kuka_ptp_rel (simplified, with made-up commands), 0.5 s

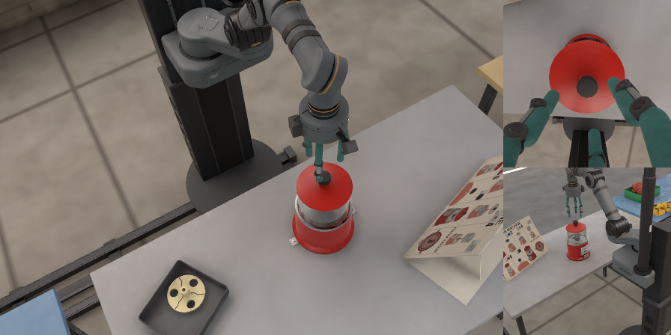R joints -34 39 34 65 -29 97 99, 614 52 328, 0 0 -100, 72 -69 0, 70. Torso joints 808. Base. Camera 1151 -306 1305, -52 18 -83, 47 87 -11

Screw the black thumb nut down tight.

PTP_REL {A1 1.97, A2 -1.63, A3 -9.40, A4 1.52, A5 -5.11, A6 10.89, A7 -5.41}
GRIP(69.7)
